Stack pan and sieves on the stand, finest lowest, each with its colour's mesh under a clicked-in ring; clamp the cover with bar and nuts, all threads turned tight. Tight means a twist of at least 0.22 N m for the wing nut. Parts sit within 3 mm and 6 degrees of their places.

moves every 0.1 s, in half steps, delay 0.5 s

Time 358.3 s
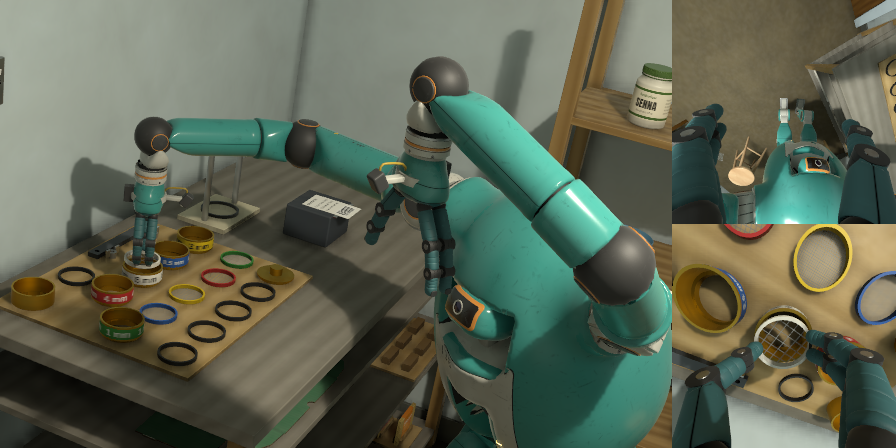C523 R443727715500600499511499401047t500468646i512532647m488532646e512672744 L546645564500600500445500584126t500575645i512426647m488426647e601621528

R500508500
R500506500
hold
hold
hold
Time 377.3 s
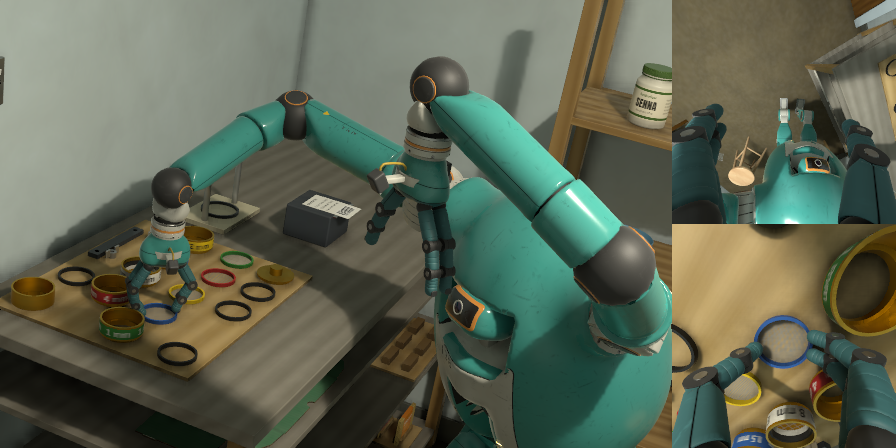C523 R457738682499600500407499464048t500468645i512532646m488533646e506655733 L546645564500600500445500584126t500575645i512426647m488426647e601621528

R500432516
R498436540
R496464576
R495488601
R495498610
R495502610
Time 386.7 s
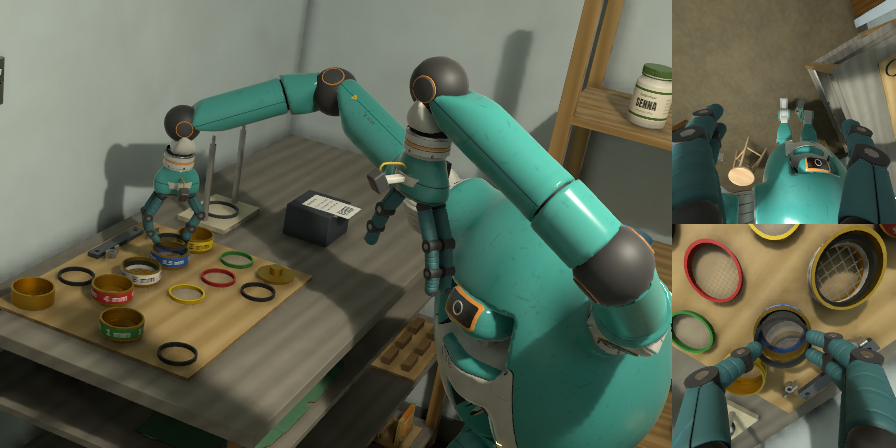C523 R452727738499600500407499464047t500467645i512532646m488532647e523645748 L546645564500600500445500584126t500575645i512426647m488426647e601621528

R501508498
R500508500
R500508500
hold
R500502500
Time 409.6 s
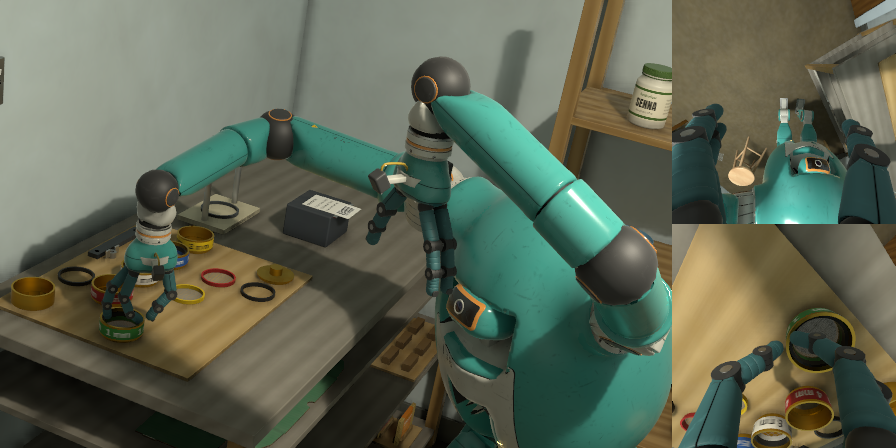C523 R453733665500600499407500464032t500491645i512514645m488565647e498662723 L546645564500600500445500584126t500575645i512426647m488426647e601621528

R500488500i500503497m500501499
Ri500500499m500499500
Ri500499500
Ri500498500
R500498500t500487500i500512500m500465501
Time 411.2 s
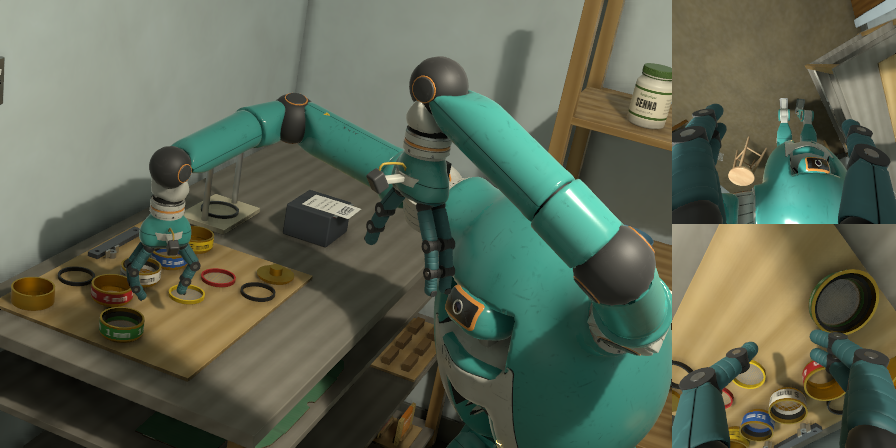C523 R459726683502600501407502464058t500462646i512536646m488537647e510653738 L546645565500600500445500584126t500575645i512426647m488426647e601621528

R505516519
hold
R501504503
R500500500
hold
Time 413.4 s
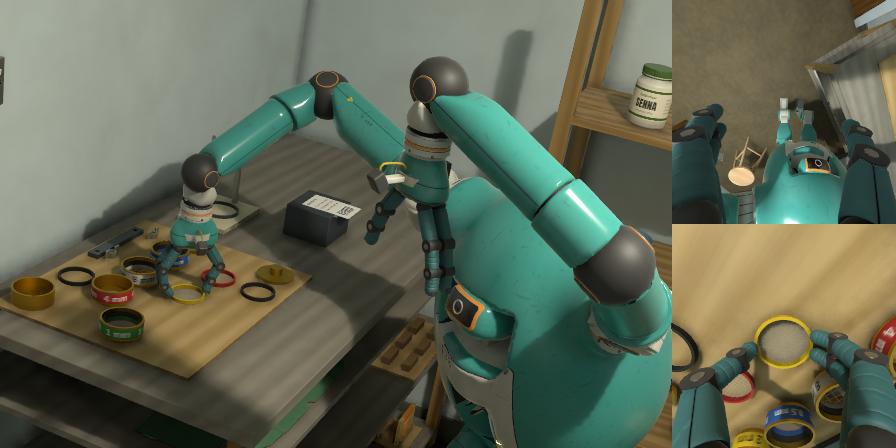C523 R467738705500600500407499464052t500465646i512534647m488534647e520646746 L546645564500600500445500584126t500575645i512426647m488426647e601621528

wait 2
R500488500
R502470501
R498444511
R498430527
R497448561
R496478592
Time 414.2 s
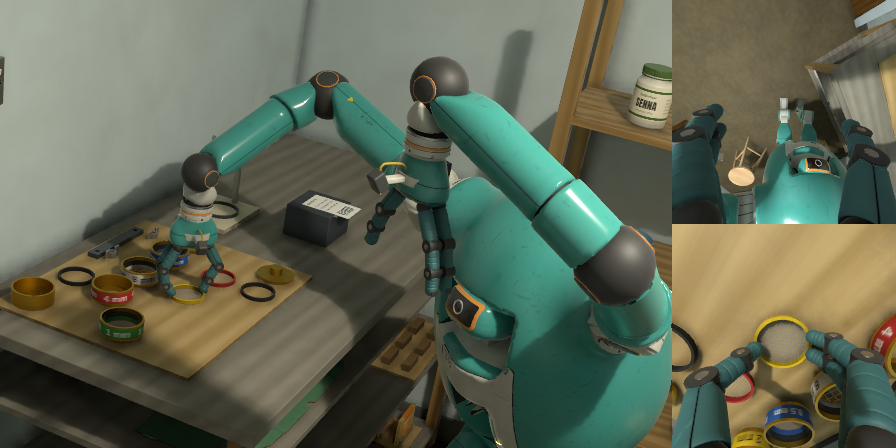C523 R467737705500600500407500464047t500467645i512532646m488532647e520646746 L546645564500600500445500584126t500575645i512426647m488426647e601621528

R495496605
R494500607
R496502608
R496502608503500499500e514500508
R494500603
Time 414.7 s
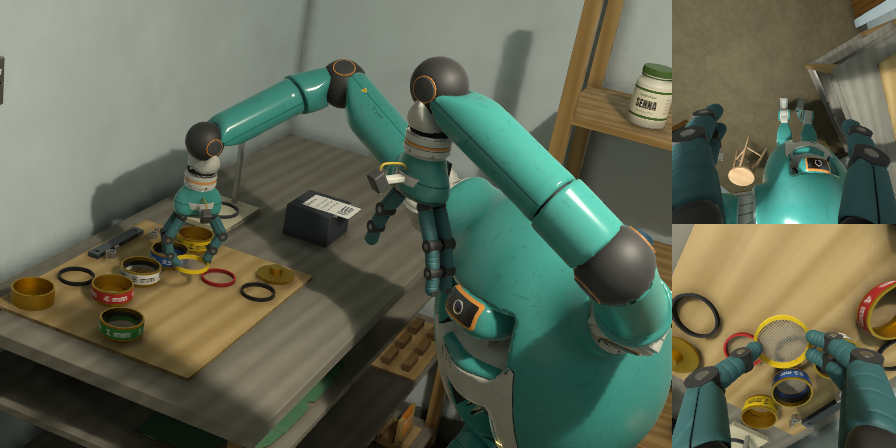C523 R466724717499600500407499464047t500467645i512532646m488532647e528639749 L546645564500600500445500584126t500575645i512426647m488426647e601621528

R494502595
R496504583
R498506564
R498508543
R499510525
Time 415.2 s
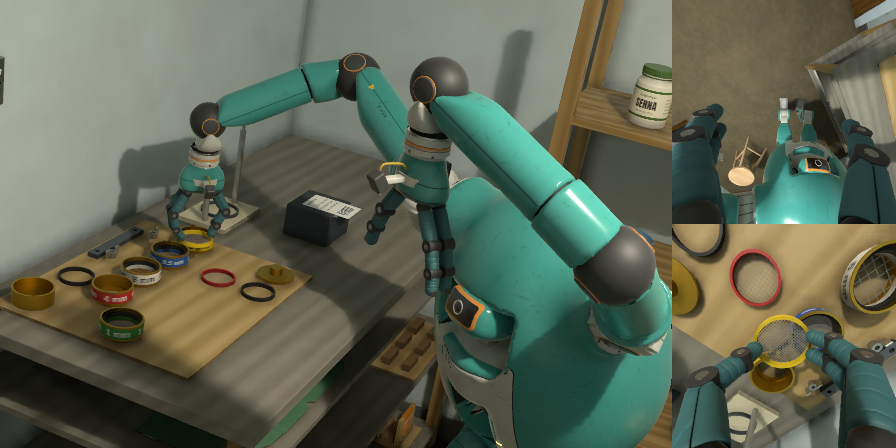C523 R464725746499600500407499464047t500467645i512532646m488532647e533637751 L546645564500600500445500584126t500575645i512426647m488426647e601621528

R498508511
hold
hold
hold
R498504496
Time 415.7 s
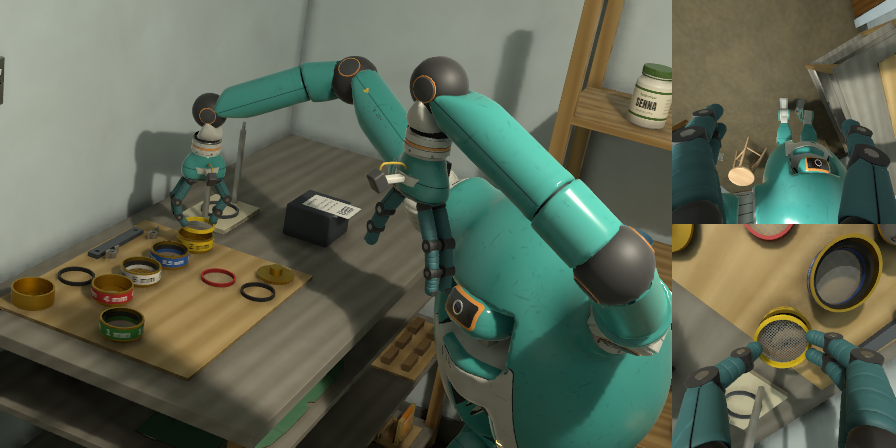C523 R463727761499600500407499464047t500467645i512532646m488532647e532639751 L546645564500600500445500584126t500575645i512426647m488426647e601621528

R497508494
R497510494
R498508496
R501508498
R500508500
R500508500
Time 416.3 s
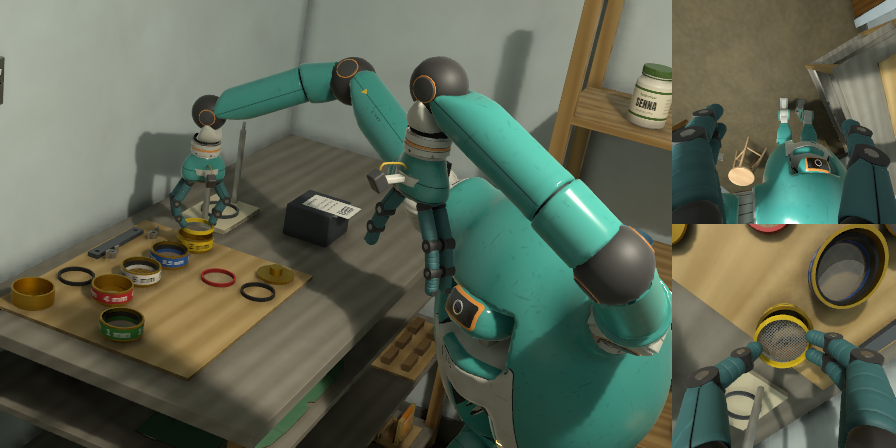C523 R463728761499600500407499464047t500467645i512532646m488532647e531639751 L546645564500600500445500584126t500575645i512426647m488426647e601621528

R500506500
R500504500
hold
hold
hold
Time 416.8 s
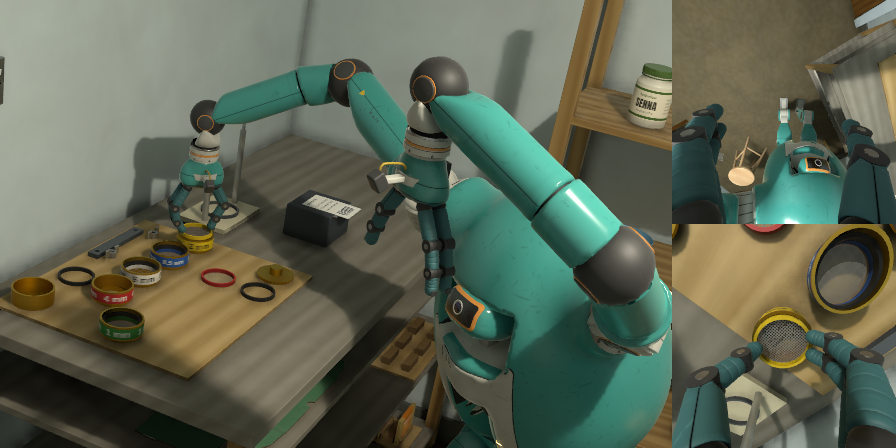C523 R462730760499600501407499464047t500467645i512532646m488532647e530640751 L546645564500600500445500584126t500575645i512426647m488426647e601621528

R500502500t500505499i500496499m500496499
R500504500t500502500i500499500m500499500
Rt500498500i500502500m500502500
Rt500497500i500503500m500503500
Rt500496500i500504500
Ri500502500
R500498500t500497500i500503500m500503500
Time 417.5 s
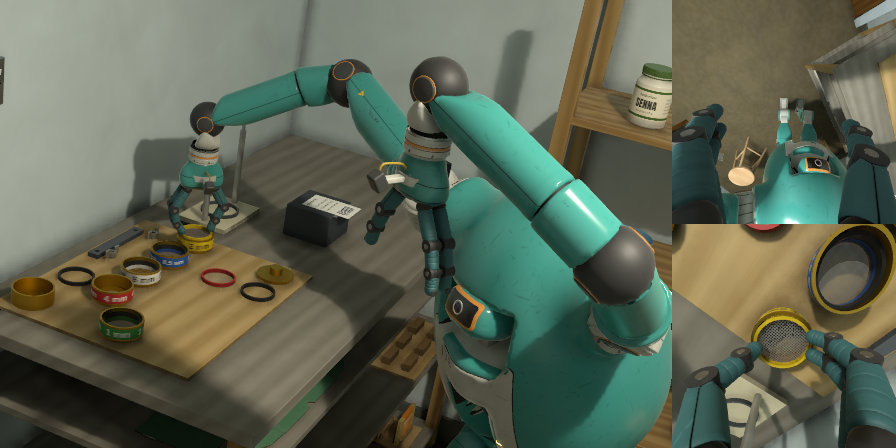C523 R462731760499600500407499464047t500467645i512532646m488532647e530640751 L546645564500600500445500584126t500575645i512426647m488426647e601621528

R501488498
R506476494
R522474473
R542478450
R556488435
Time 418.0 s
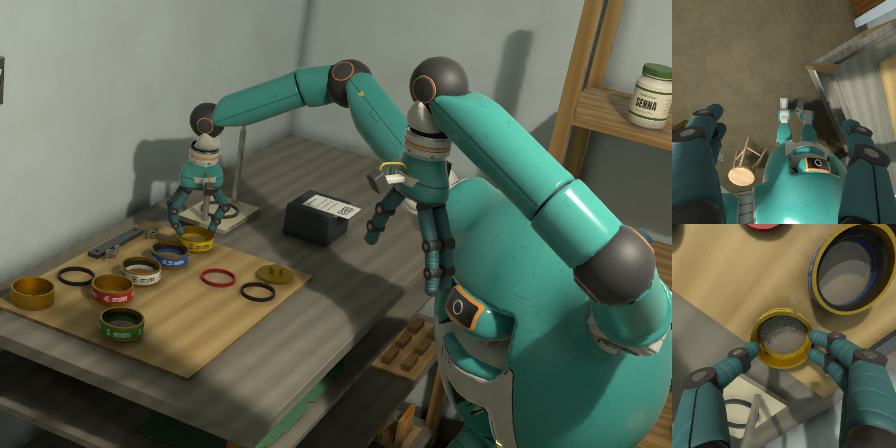C523 R462731760499600500407499464054t500463645i512535646m488535646e530640751 L546645564500600500445500584126t500575645i512426647m488426647e601621528

R562498427
R564504424e542474503
R563504426
R564502424497500501500
R563502426
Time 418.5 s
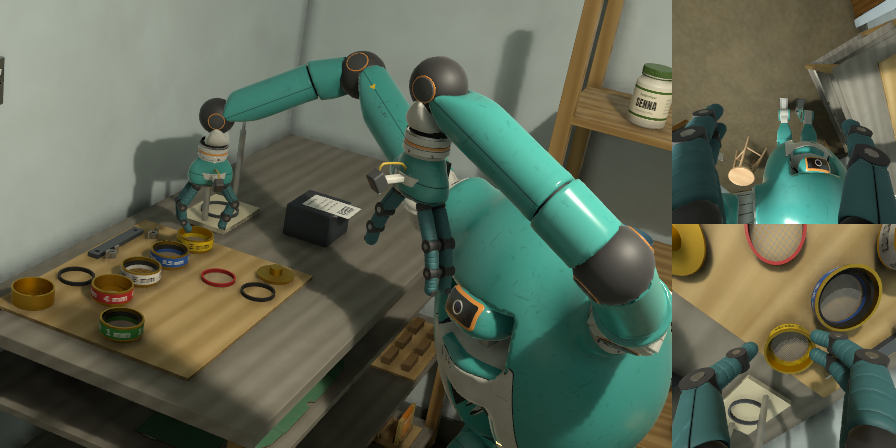C523 R470726751499600501407499464057t500462645i512537646m488537646e538633752 L546645564500600500445500584126t500575645i512426647m488426647e601621528

R560504428
R555506437
R544508447
R535510460
R521512475
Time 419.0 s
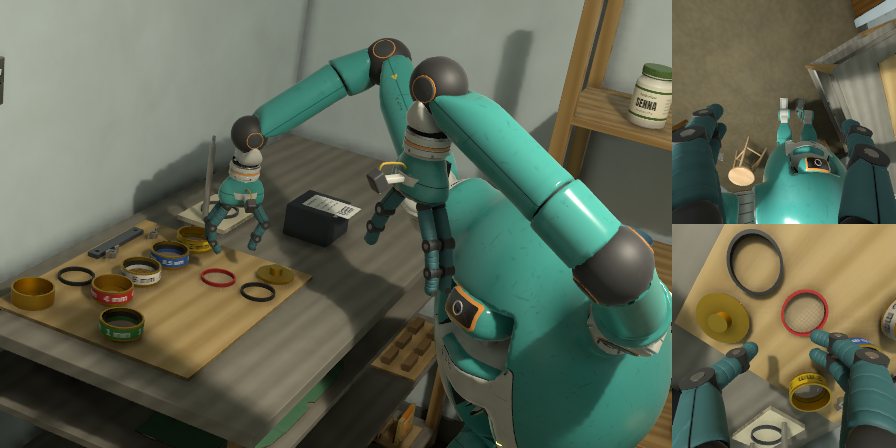C523 R488726731498600501407499464057t500462645i512537646m488537646e547626752 L546645564500600500445500584126t500575645i512426647m488426647e601621528

R510514487498500499500
hold
hold
hold
R500510500
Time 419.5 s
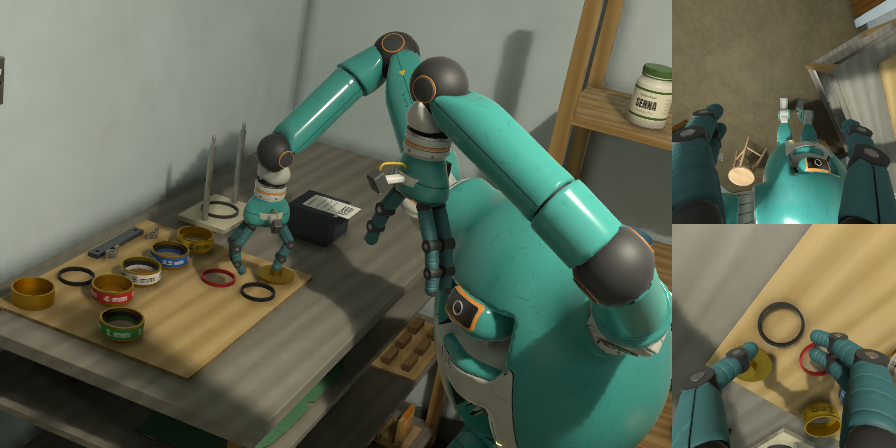C523 R500729718499600501407499464057t500462645i512537646m488537646e549623750 L546645564500600500445500584126t500575645i512426647m488426647e601621528

R501522498
R502532501
R502536501
R500528500
R500518500
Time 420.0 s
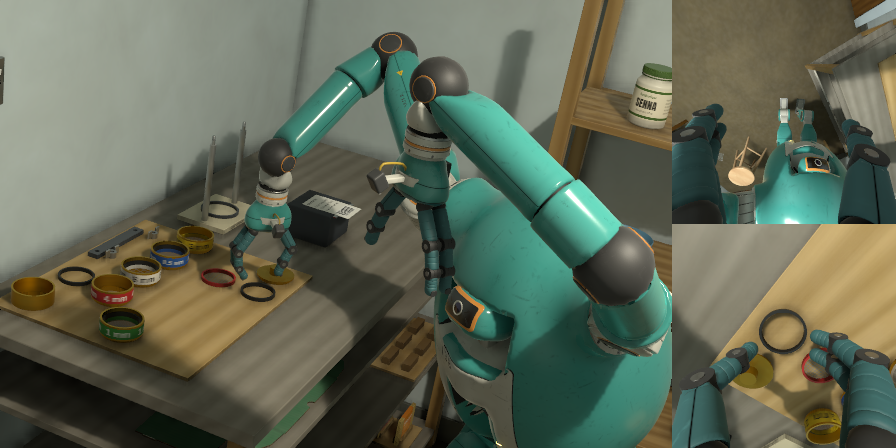C523 R500731718499600500407499464057t500462645i512537646m488537646e547624750 L546645564500600500445500584126t500575645i512426647m488426647e601621528

R500508500
hold
hold
Rt500504500i500496500m500496500
Rt500511500i500489500m500489500
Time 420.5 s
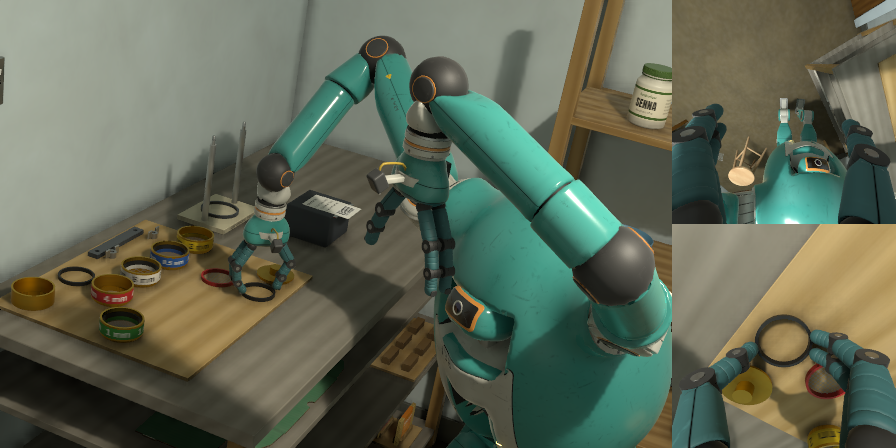C523 R500738717499600500407499464057t500462645i512537646m488537646e542627750 L546645564500600500445500584126t500575645i512426647m488426647e601621528

R500502500t500503500i500498500m500498500
Rt500507499i500495499m500495499
Rt500507499i500494499m500494499
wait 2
R502488501
R499470502
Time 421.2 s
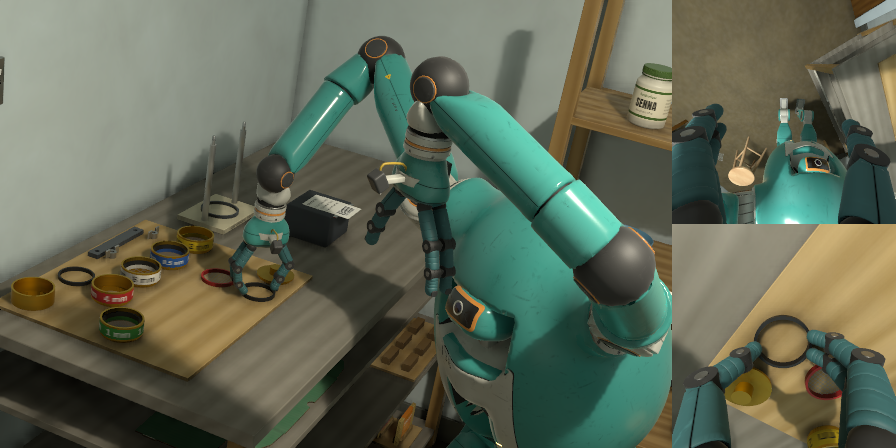C523 R500738717499600500407499464048t500468645i512532646m488533646e542627750 L546645564500600500445500584126t500575645i512426647m488426647e601621528

R493442508
R485428519
R462448545
R441478570
R429498584
R428502586
R429502584
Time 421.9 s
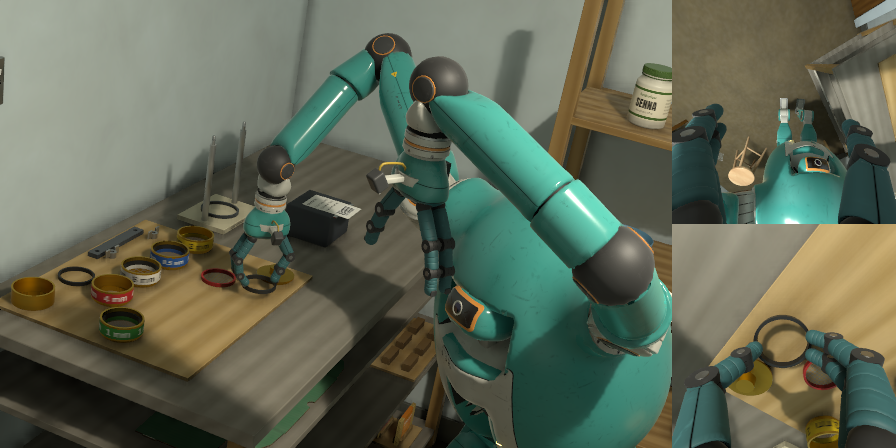C523 R499729719499600500407499464047t500467646i512532646m488532646e550623750 L546645564500600500445500584126t500575645i512426647m488426647e601621528

R430502582
R434502580
R437502577503500499500
R447504564
R458506550
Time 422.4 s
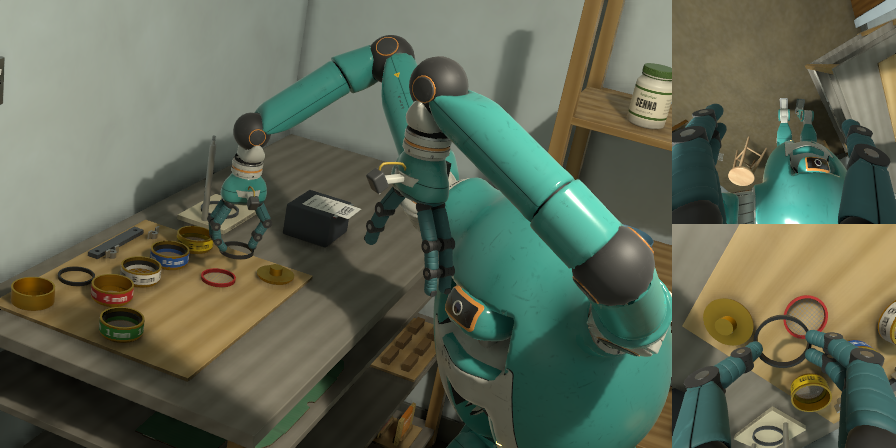C523 R482725738499600499407499464047t500467646i512531646m488532646e544628752 L545645564500600500445500584126t500575645i512426647m488426647e601621528

R472508532
R484510521
R492508509
hold
hold
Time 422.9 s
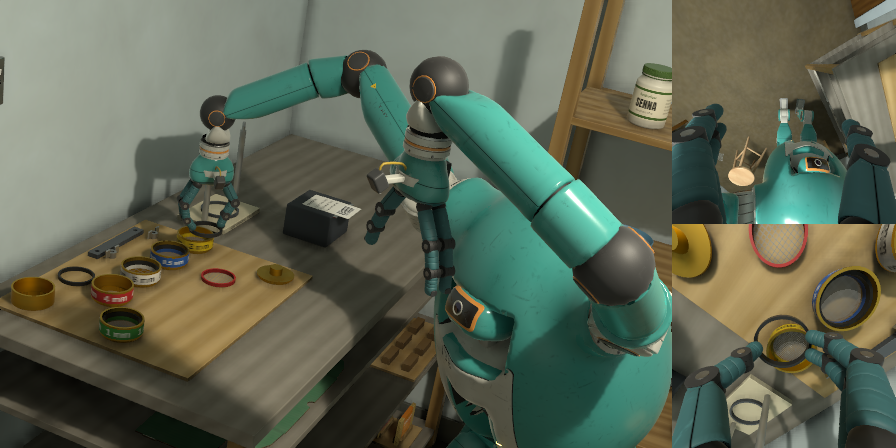C523 R465726757500600500407500464047t500468646i512531646m488531646e533637751 L545645564500600500445500584126t500575645i512426647m488426647e601621528

hold
R502506497
R503512495
R502512497
R500510500
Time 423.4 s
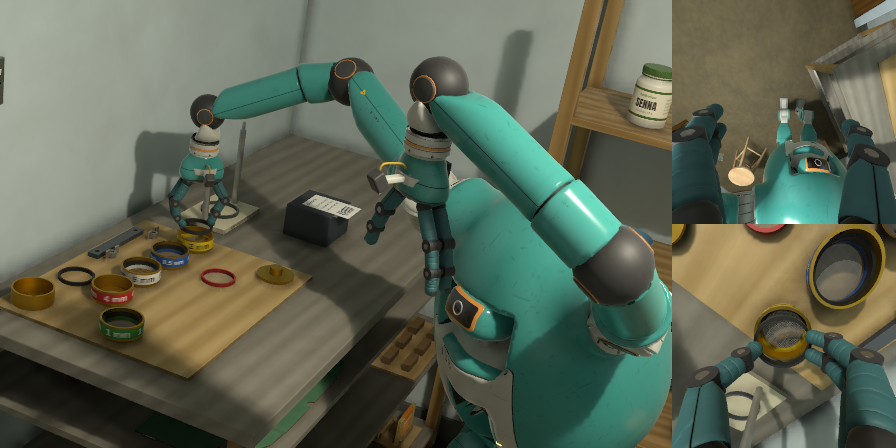C523 R462727761499600500407499464047t500467646i512531646m488531646e530639751 L546645564500600500445500584126t500575645i512426647m488426647e601621528

R500508500
R500508500
hold
hold
hold
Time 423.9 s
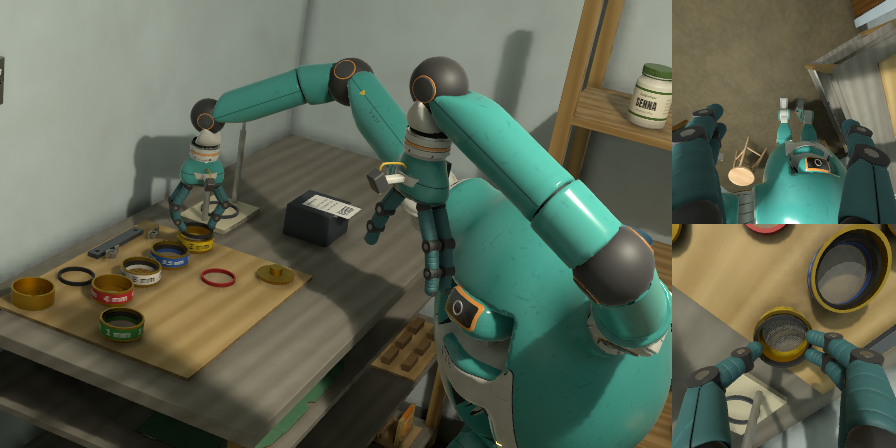C523 R463730761499600500407499464047t500467646i512532646m488531646e530640751 L546645564500600500445500584126t500575645i512426647m488426647e601621528

R500502500t500505499i500496500m500496500
Rt500502499i500499500m500499500
R500502500t500498500i500502500m500502500
Rt500497500i500503500m500503500
Rt500496500i500504500m500503500
Ri500502500
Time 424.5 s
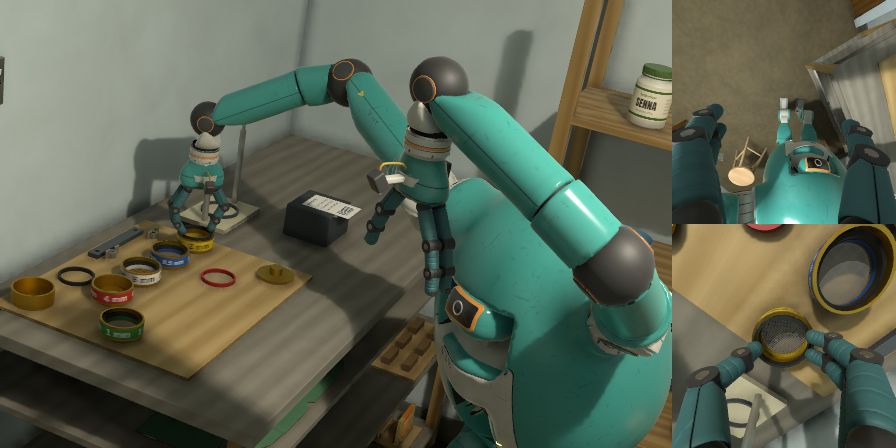C523 R463731761499600500407499464047t500467646i512531646m488532647e530640751 L546645564500600500445500584126t500575645i512426647m488426647e601621528

Rt500505500i500496500m500495500
R505496503500500496500t500512500i500488500m500488500
R515492506502500492500t500512500i500488500
R532494512t500504499i500496499m500496499
R550500517t500515496i500488497m500488497
R546508517t500504499i500497499m500496499
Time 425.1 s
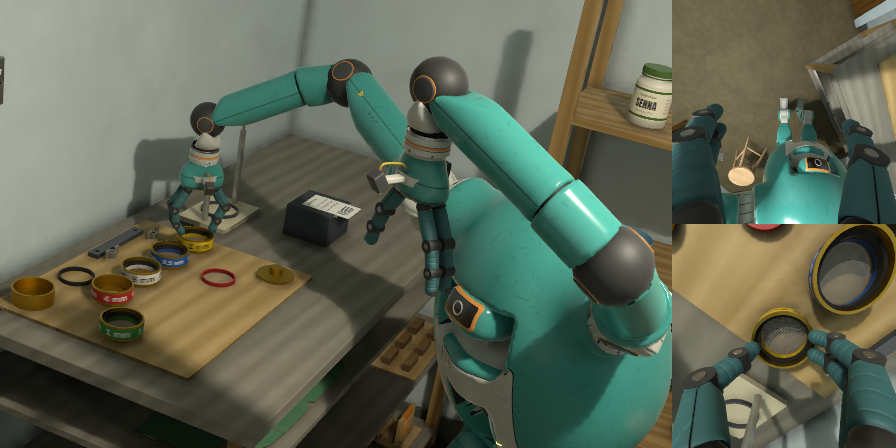C523 R463731761499600500407499464054t500464645i512535647m488534647e529640751 L546645564500600500445500584126t500575645i512426647m488426647e601621528

R529514510t500513496i500490497m500489497
R511512504t500495502i500503501m500503501
Ri500503502m500504502
R500500500
Rm500503501
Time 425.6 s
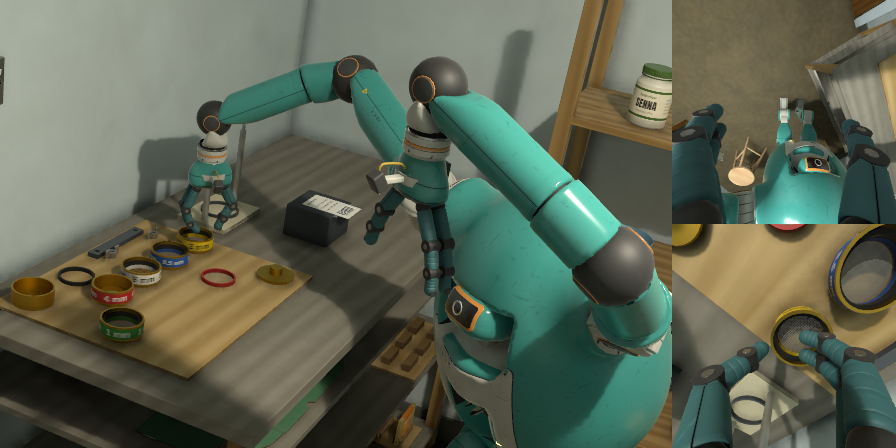C523 R471730764503600501407503464024t500480644i512521645m488520645e534636752 L546645564500600500445500584126t500575645i512426647m488426647e601621528

Rt500509500i500495500m500510500
Rt500514500m500521501
Rt500512500m500525502
Rm500525500
Rm500522499
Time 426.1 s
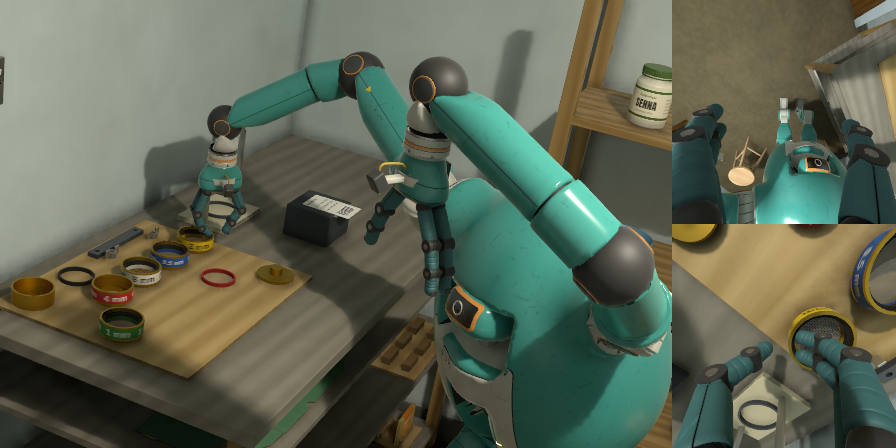C523 R473732764503600501407503464027t500478645i512522646m488521647e535636752 L546645564500600500445500584126t500575645i512426647m488426647e601621528

Rm500518498
Rm500513499
Rm500510499
hold
hold
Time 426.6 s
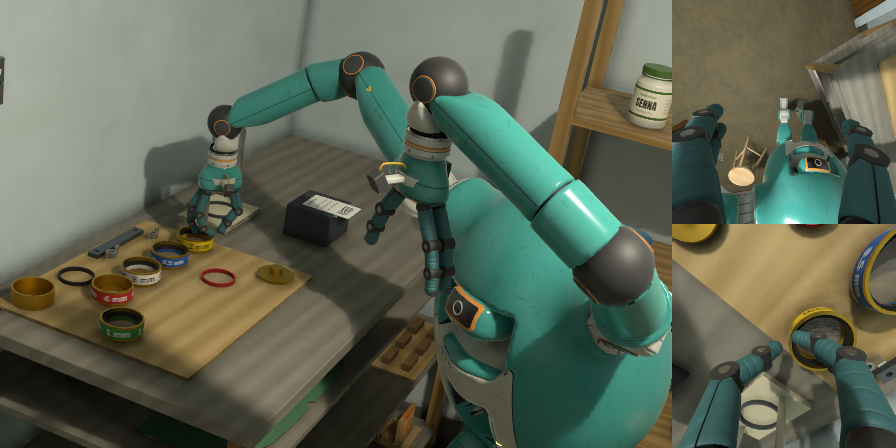C523 R473732764503600501407503464025t500490645i512517646m488549648e535636752 L546645564500600500445500584126t500575645i512426647m488426647e601621528

Rm500501500
hold
hold
R500506500501500498500
R499512502
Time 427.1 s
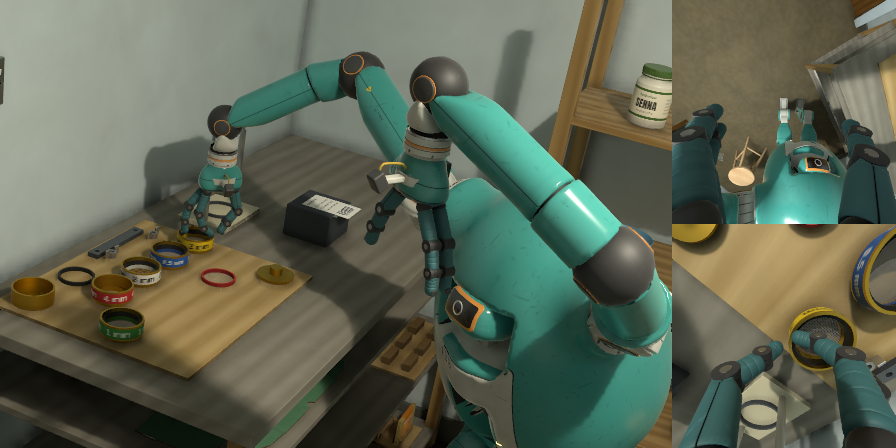C523 R473732764503600501407503464034t500491645i512516646m488567647e535636752 L546645564500600500445500584126t500575645i512426647m488426647e601621528

R499516502
R500520500499500497500i500500501
R502524501i500501502
R502528501i500501503m500501500
R502528501i500503503m500502500
R502526501i500504504m500503500
R502514501i500506504m500505500
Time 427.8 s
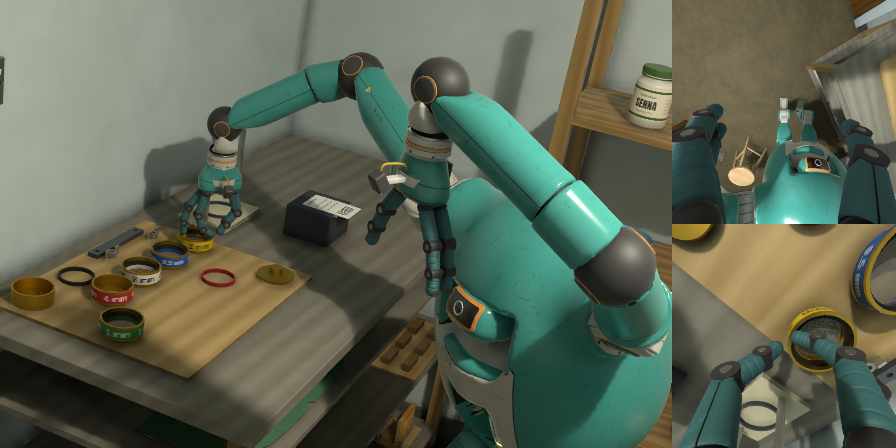C523 R473733764502600501407502464034t500491645i512516646m488567647e534637752 L546645564500600500445500584126t500575645i512426647m488426647e601621528

R503502502
R502494501i500502500m500502499e502504504
R500486500i500502499
R500488500i500500497m500499499
Ri500499499
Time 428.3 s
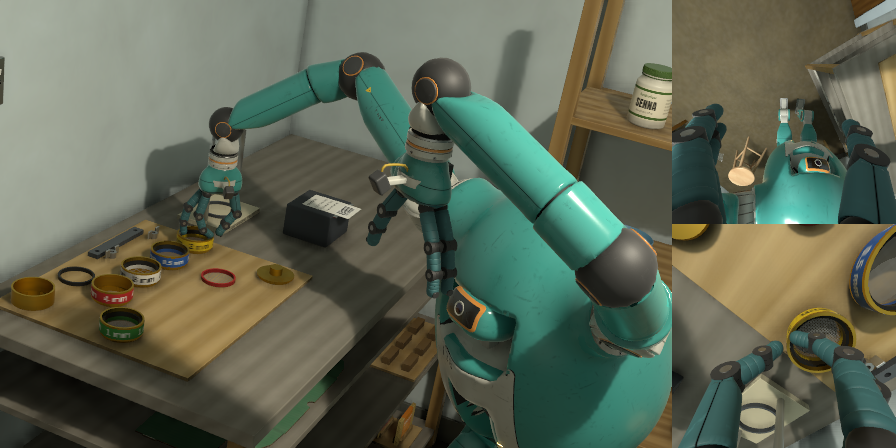C523 R473733764501600500407501464033t500491645i512515647m488566647e534636752 L546645564500600501445500584126t500575645i512426647m488426647e601621528

hold
hold
R500486496t500474500i500517501m500467501
R501474487t500471500i500520500m500470500
R507476460499500502500i500518500
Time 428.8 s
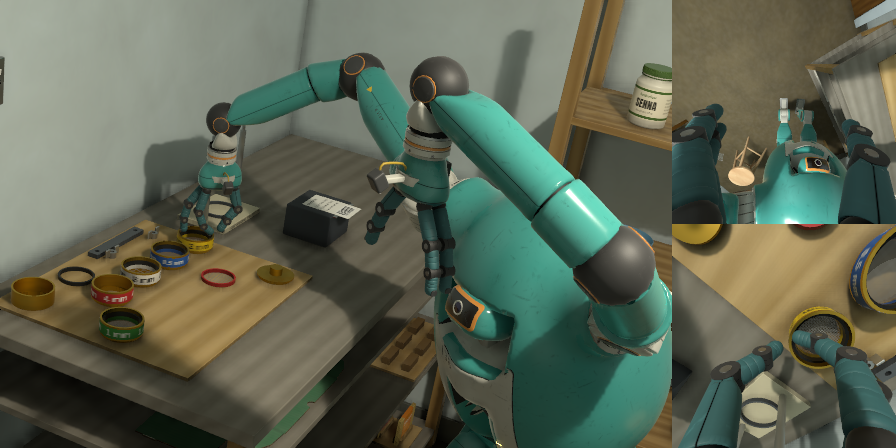C523 R473731765504600501407504464035t500491645i512517646m488568646e535637752 L546645564500600500445500584126t500575645i512426647m488426647e601621528

R510484430m500492499
R513494408500500504500
R515500401
R516504403498500503500
R514506411
R513510425
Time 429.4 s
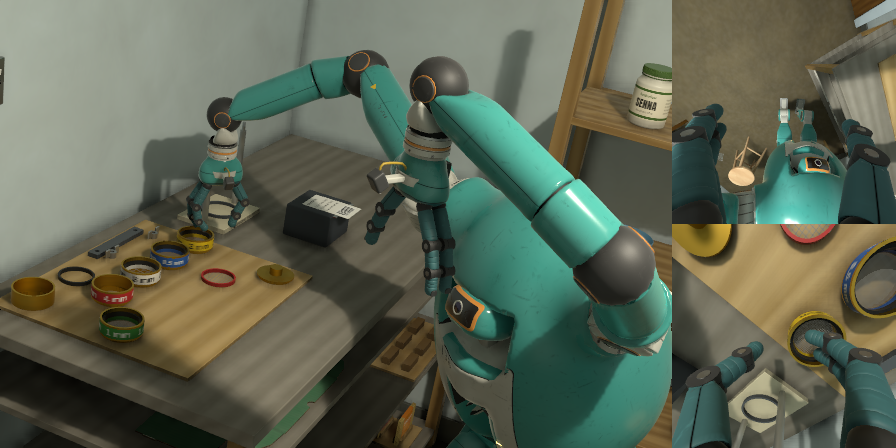C523 R474727759503600501407504464056t500464646i512535647m488539646e538633752 L546645564500600500445500584126t500575645i512426647m488426647e601621528

R510512441497500501500
R505514464
R501514482499500502500
R501510494
hold
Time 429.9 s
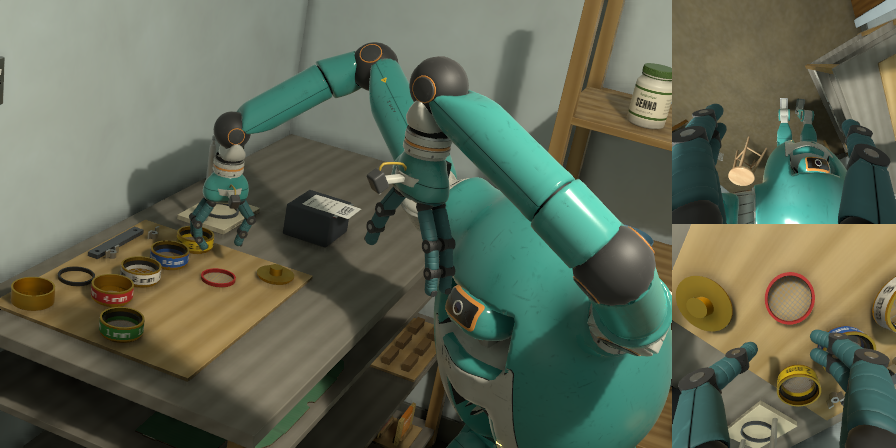C523 R478727734501600501407501464058t500462645i512537646m488537647e539631751 L546645564500600500445500584126t500575645i512426647m488426647e601621528

hold
hold
R499510502
R499522502
R500530500
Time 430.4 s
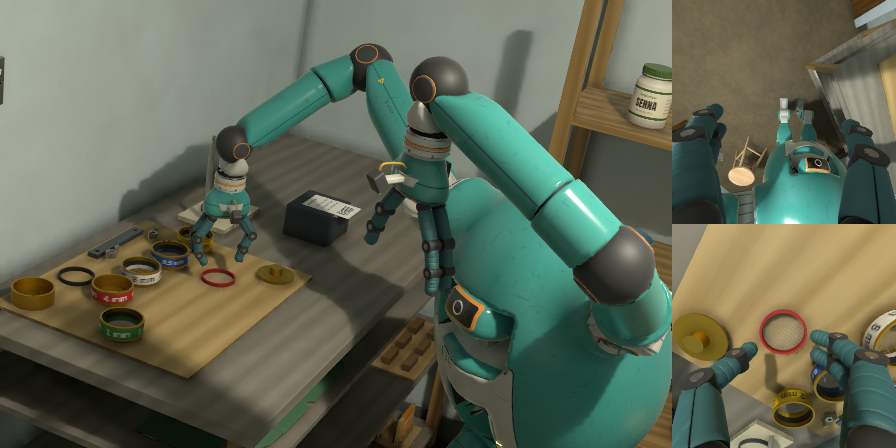C523 R479730727500600500407500464058t500462645i512537646m488537647e538631751 L546645564500600500445500584126t500575645i512426647m488426647e601621528

R500534500
R500528500
R500518500
hold
hold
hold
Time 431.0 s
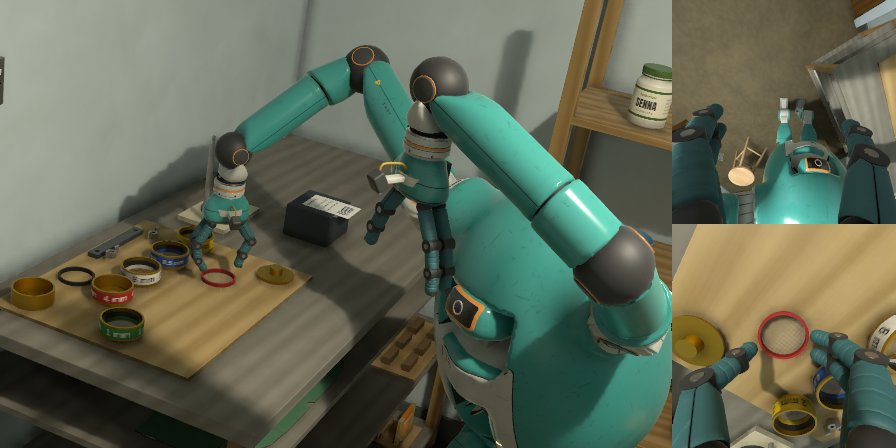C523 R479735727500600500407500464058t500462645i512537646m488537647e535633750 L546645564500600500445500584126t500575645i512426647m488426647e601621528

R500502500t500508500i500492500m500492500
Rt500502500i500499500m500499500
R500502500t500505500i500497500m500497500
Rt500507499i500495499m500495499
R500504500i500494499m500494499
